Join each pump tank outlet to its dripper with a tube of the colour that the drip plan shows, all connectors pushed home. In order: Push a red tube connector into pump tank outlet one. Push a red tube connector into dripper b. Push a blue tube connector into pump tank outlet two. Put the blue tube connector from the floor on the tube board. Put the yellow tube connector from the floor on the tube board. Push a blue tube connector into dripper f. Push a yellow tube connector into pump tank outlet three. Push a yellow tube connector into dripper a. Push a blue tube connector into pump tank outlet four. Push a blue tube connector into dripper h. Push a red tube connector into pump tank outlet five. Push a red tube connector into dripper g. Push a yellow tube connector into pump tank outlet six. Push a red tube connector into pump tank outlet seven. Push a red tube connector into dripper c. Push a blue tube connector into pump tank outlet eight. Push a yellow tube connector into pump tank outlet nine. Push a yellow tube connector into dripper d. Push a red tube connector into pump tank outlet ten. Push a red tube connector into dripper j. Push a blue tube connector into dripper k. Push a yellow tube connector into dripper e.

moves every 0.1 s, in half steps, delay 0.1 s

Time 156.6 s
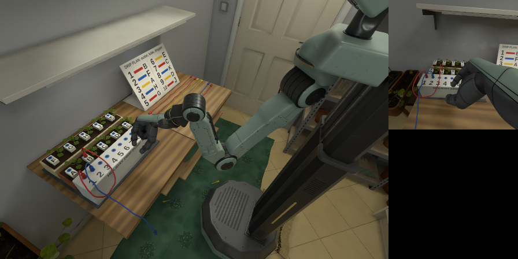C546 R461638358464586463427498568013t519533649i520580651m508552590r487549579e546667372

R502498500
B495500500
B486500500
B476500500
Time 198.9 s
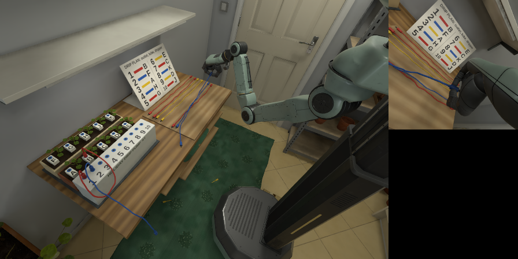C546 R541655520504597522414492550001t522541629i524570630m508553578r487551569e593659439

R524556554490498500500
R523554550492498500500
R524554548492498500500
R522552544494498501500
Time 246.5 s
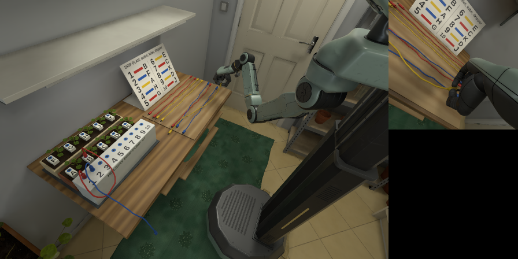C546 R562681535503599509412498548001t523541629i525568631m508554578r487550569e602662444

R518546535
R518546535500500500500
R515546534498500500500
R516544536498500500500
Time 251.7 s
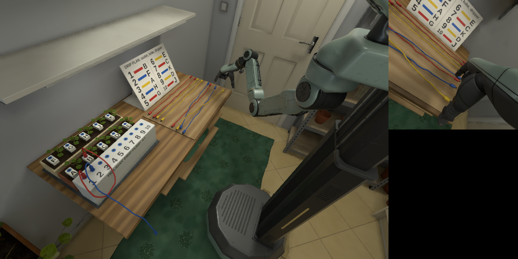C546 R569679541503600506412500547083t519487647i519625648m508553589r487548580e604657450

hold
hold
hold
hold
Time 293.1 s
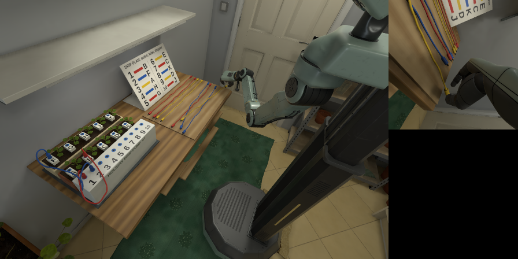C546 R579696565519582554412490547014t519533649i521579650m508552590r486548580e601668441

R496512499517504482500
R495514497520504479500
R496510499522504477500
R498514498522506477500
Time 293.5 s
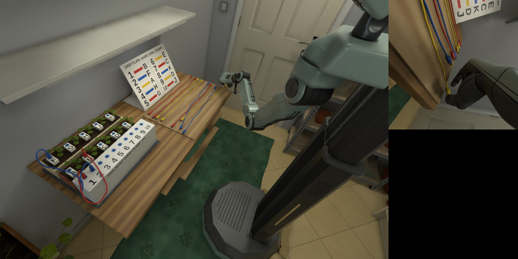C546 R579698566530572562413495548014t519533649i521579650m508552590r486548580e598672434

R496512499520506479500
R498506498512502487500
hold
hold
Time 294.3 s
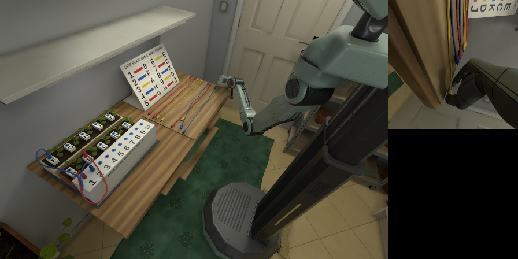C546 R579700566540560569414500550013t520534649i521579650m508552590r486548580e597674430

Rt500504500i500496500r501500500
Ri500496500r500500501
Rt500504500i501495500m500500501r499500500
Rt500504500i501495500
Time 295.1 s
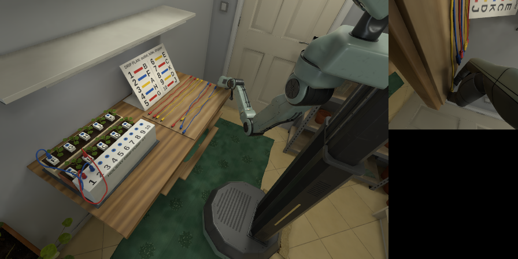C546 R579701566540561569414500550002t520540649i522570651m508552590r486548580e597674430

Rm500499496
Ri501495499m500500496r500500496
Rt501504499i501497500m500500496r500500497
Rm500500496r500500497
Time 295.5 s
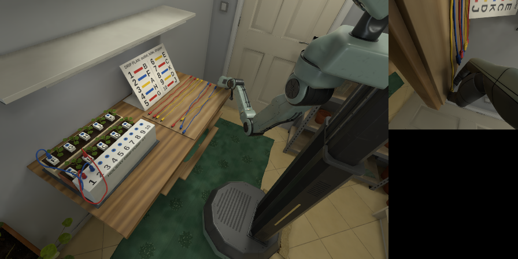C546 R579701566540561569414500550001t519540648i522569650m508552585r486549576e597674430

Ri500496499m500501497r500501498
hold
R500496500498500502500t501505499i501495498
R498474498495502505500t501506499i501494498m500500499r500501498
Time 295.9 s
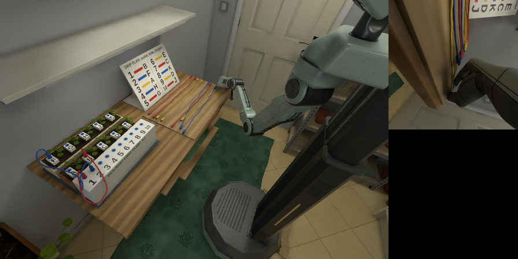C546 R579701565540561569414500550002t520540648i521569650m508553582r486549573e597674430

R495448497489504508500m500500498
R485426489482504514500t501508498i501494498m500500497r500501497
R473414479477504517500
R464408473474506520500t501509498i501492498m500501497r500501498
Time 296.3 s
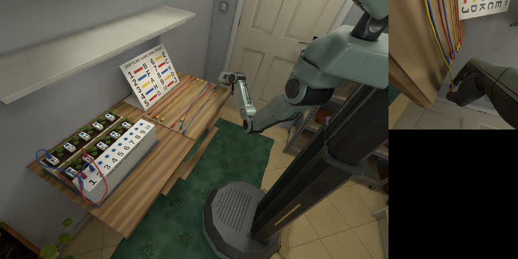C546 R576689563536570561415498552001t520540649i522569650m508553579r486551570e596671436

R461410469472508522500t501510497i501491497r500501498
R460410467470506523500t501511497i501489497
R458408466470506523500t502512496i502488496m500500499
R458408464470506523500t501514496i502487496r500500499
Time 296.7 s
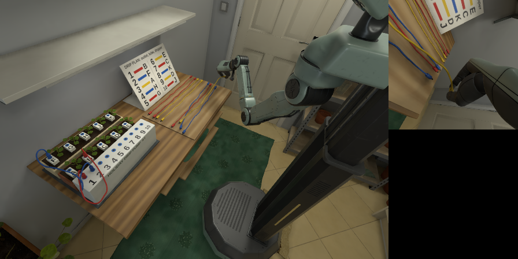C546 R567669556525586543418495557001t520541649i522569650m508554577r486552568e593663447

R460410464472506522500i502487495m500500499
R461412461474506522500t502513496
R461412459474506520500
R460414455474506520500
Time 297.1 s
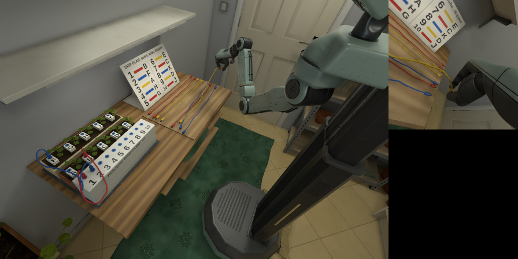C546 R558650546512596525422494562001t519541649i522568650m508554576r486552567e590653458

R458416454474506522500
R460418453478504523500
R463420453483504526500
R465426452488504531500
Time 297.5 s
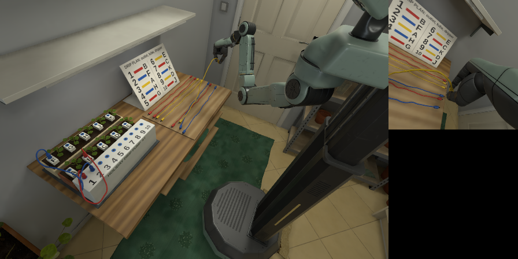C546 R549632535496600508425492566001t519541649i522568650m508554576r486552567e587645465

R468428454489502535500
R468428454485500536500
R468428454483498534500
R466428454480498533500
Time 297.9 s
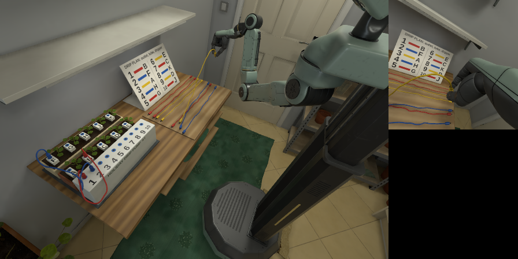C546 R540615525472596500430479568001t519541649i522568650m508554576r486552567e589642467

R464426454476498532500
R463424453473496528500
R461422451472496524500
R459422451472496522500
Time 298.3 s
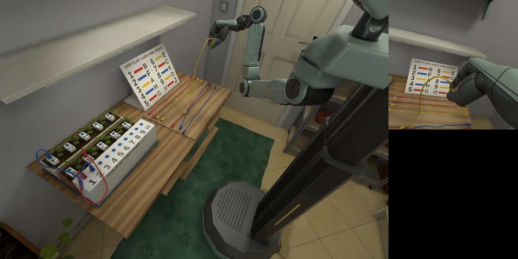C546 R532598513452586483433477571001t519541649i522568650m508554576r486552567e588636471

R463428453474496520500
R478456472484498512500
R492486491t502512496i501490497
Rt502511497i501491498
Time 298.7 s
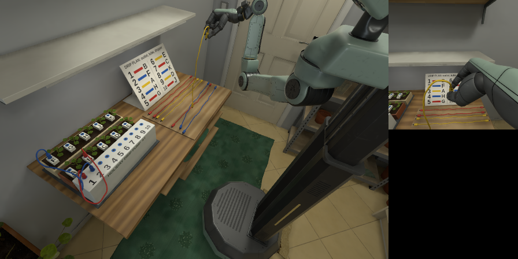C546 R525586505443577470435480573001t519541649i522568650m508554576r486552567e586631473

Rt502506498i501495499
Rm500500501
Rr500500501
hold
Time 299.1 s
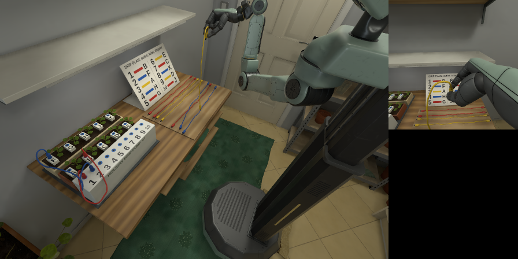C546 R525586505443577470435480573002t520541648i522569651m508554576r486552567e586631473

hold
hold
hold
hold
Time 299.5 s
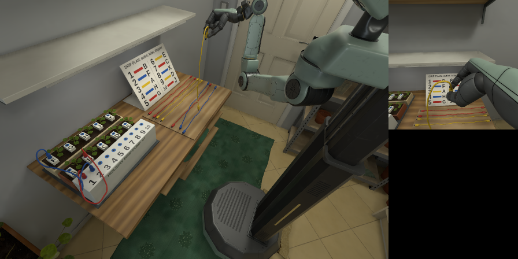C546 R525586505443576470435480573002t520541648i522569651m508554577r486552568e586631473

hold
hold
hold
hold
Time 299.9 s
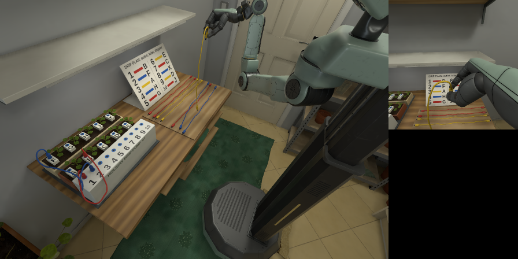C546 R525586505443576470435480573002t520541648i522569651m508554577r486552568e586631473

hold
hold
hold
hold
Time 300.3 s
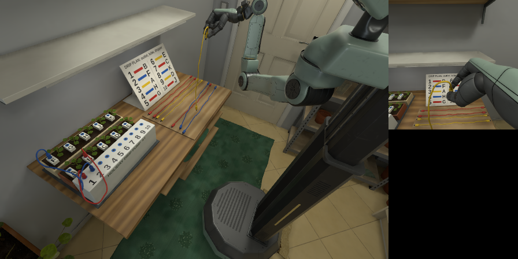C546 R525586505443577470435480573002t520541648i522569651m508554577r486552568e586631473

hold
hold
hold
hold
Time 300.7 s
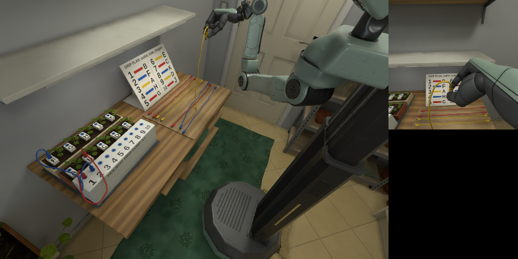C546 R525586505443577470435480573002t520541648i522569651m508554577r486552568e586631473

hold
hold
hold
hold
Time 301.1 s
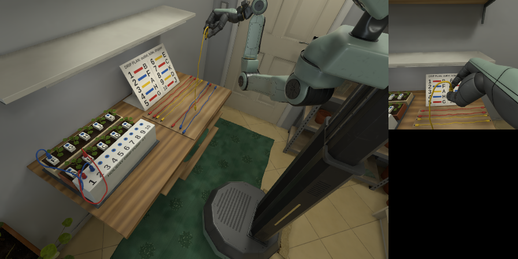C546 R525586505443577470435480573002t520541648i522569651m508554577r486552568e586631473

hold
hold
hold
R489478470499500504500
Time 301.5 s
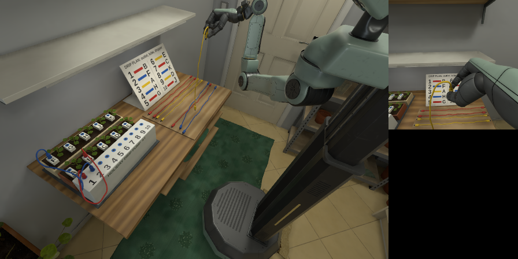C546 R525586505443577470435480573002t520541648i522569651m508554577r486552568e586631473

R477460439500498510500
R469460423502496512500m500499501r500499501
R466468417500496510500t502508498i501493497
R463482412498496509500t502507499i501494498
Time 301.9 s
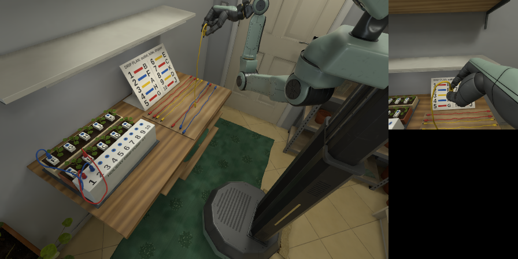C546 R519579492438573470435475572002t520541648i522569651m508553577r486551569e580631472

R460496406496494509500t502509498i501493498m500501499r500501499
R459502402496490509500t502510497i501491497
R459500402496490509500t501511496i501489496
R459500404493490508500t502512496i502488496m500500499r500500499
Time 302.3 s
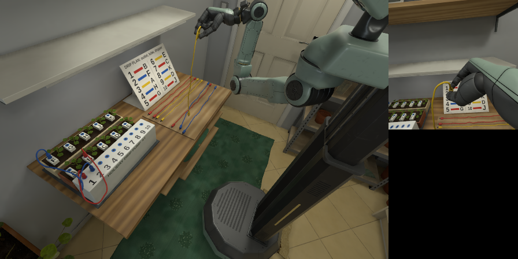C546 R510577471435568465433472569001t520541648i522569650m508554577r486552568e571636466

R462502406493488508500t502514496i502487496
R464502405493486508500
R465500403491486506500
R469500400491486506500t502512496i502489496
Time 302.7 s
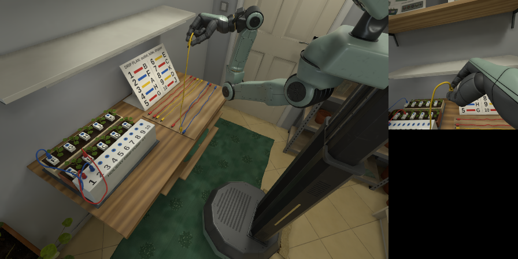C546 R502577449435562456429471565001t520541648i522568650m508554576r486552568e560640457

R471502402491486506500t502510497i502491497
R475502401491484504500t502506498i501495498
R481500400491482504500
R485500399488480501500t501507498i500494498m500500501r500500501
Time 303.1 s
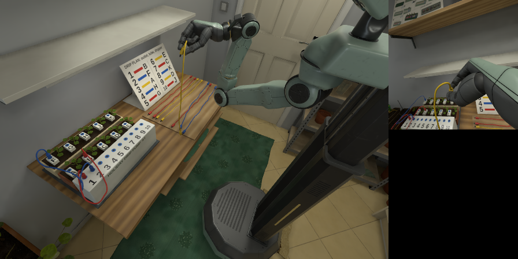C546 R496577426438556445423473558002t520541648i522569650m508554576r486552568e549643447

R487500399485476497500
R489500398485472495500t501509498i501492498
R491502400484472493500t502510497i502491497
R495502401484472491500t502511497i502489497m500500499r500500499
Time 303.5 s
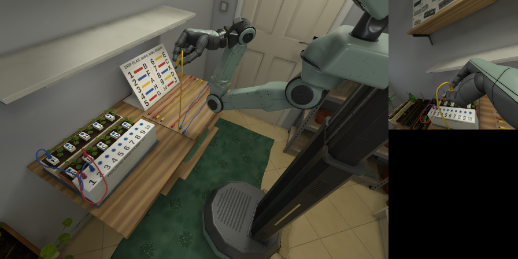C546 R493577402451551429413480546002t520541648i522569650m508554577r486552568e540643437

R499500398486472491500t502512497i502488496
R503500397486472493500t502514496i502487495
R505500397488474492500
R505500397488476492500
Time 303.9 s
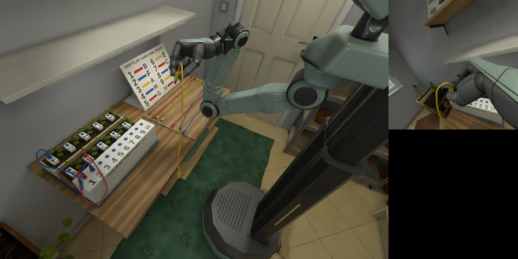C546 R494577379471545415404490528001t520541648i522568650m508554576r486552567e532644423

R503504399490480492500
R504518403492482489500
R503534409494482489500t502512497i501490497
R501562438498488488500t502513496i501489496
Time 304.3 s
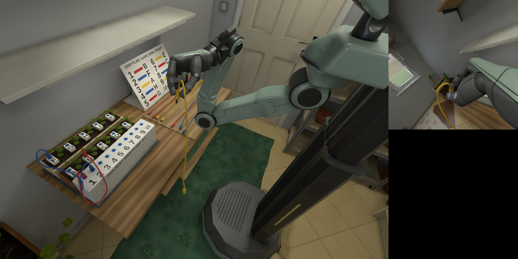C546 R495580356488540409401499513001t520541648i522568650m508554576r486552567e528648405

R502590469503494485500t502514496i501488496
R502602489505498485500t502511497i502489497
R500602500507500486500t502513496i502488496
R500592500513498495500i502487496
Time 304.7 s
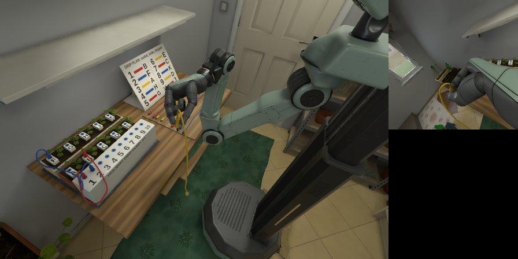C546 R496600349497542409401510508001t520541648i522569650m508554576r486552567e542663398

R500576498519498502500
R500562500514502497500
R498554500506508491500
R492562500513510493500t502511496i502489496
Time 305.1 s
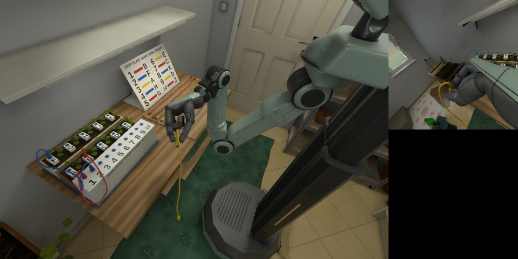C546 R496617349498551414401512510001t520541648i522569650m508554576r486552567e553671394

R485570497522512499500t502510497i501490497
R481560496515520495500t502509497i501492497
R481544498503528487500t502510497i501491497
R477534499506532489500t502512496i502489496
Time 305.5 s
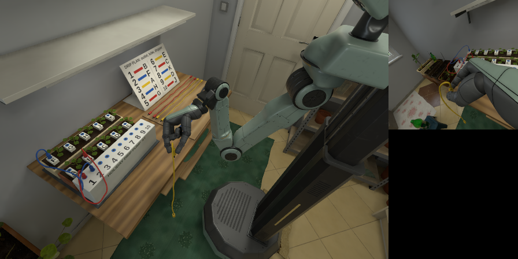C546 R492631349490559420404515523001t520541648i522569650m508554576r486552567e561675388

R473528498513532493500t502513496i502488496
R474520493518530500500t502514496i502487496
R478514492523528503500
R482508494526528505500
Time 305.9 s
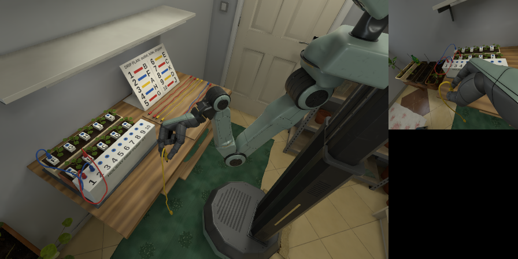C546 R486637349475568431413515546001t520541648i522569650m508554576r486552567e562676379

R486504493526528505500
R488504492526528505500
R480506492525526503500
R447512491522522495500
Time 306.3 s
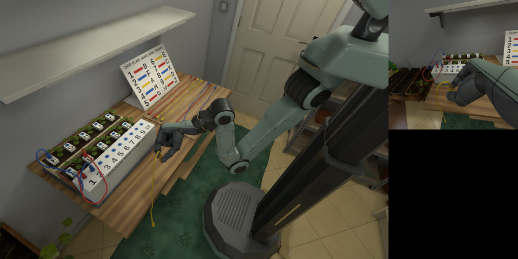C546 R482639348461578452424502565001t520542648i521569650m508554576r486552567e562675369

R412518492518518486500
R396524493511512485500t502512497i502488496
R394524494506508491500t502513496i502487495
R399524497
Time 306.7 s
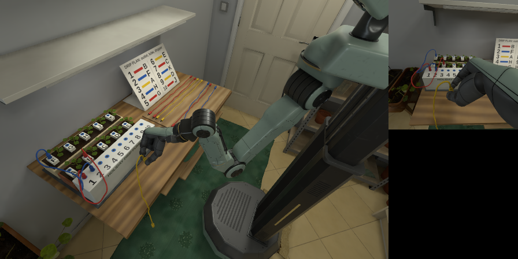C546 R463644347463587466432500574001t520541648i522569650m508554576r486552567e550667364

R405524504
R417532513
R431536521
R460522515
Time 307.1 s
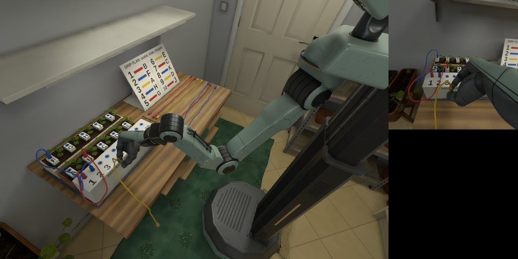C546 R444651349464587467433501574001t520541648i522569650m508554576r486552567e545664367

hold
R500498500500500502500t502511497i502489497
Rt501507498i501493498
R500500500t501505498i501495498
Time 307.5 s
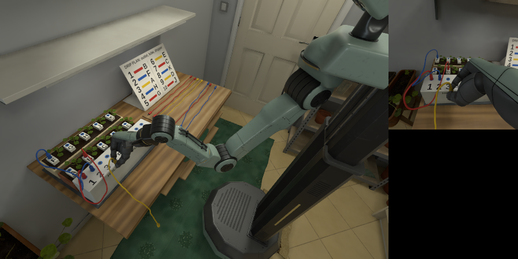C546 R440652350464587467433500574001t520541648i522569650m508554576r486552567e544664367

Ri501494498m500500501r500500501
Rt501506498
Rm500500501
R493500504498500500500
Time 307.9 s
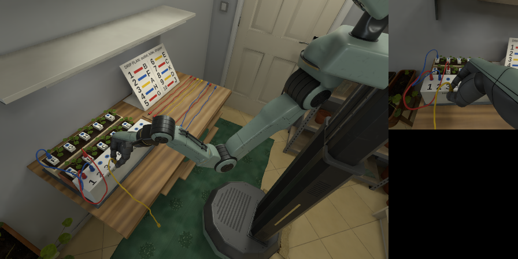C546 R440653350463587467433500574002t520541648i522569650m508554577r486552568e544664367

R466502515496500501500
R444504526495500503500
R437504530495500503500t501507498i501493498
R437504530495500503500t501509498i501492498
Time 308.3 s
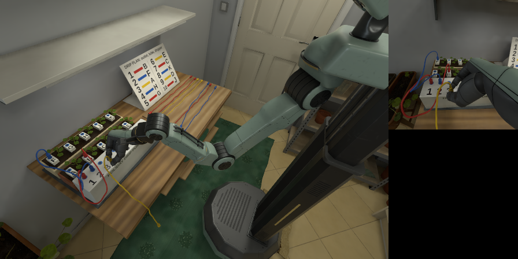C546 R432653354463586464433501574002t520541648i522569650m508554577r486552568e540661370

R441508529495500503500t501510497i501491497m500500499
R450516525495500503500t502512497i502489496r500500499
R466528515t502513497i502488496
R483532508498502502500t502514496i502487496
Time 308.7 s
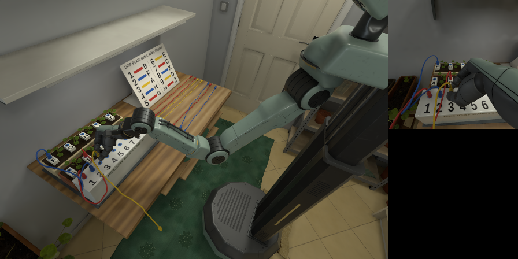C546 R420656359462584461432503574001t520541648i522569650m508554576r486552568e535658374

R496526503t502513496i501488496
R500514500t502508497i501492497
Rt502505498i501495498
Rm500500501r500500501
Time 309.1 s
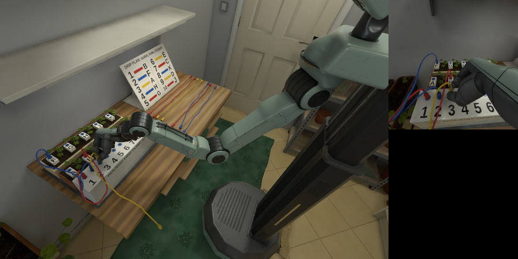C546 R418661360461583461433503574001t520541648i522569650m508554576r486552567e537659374

hold
hold
hold
hold
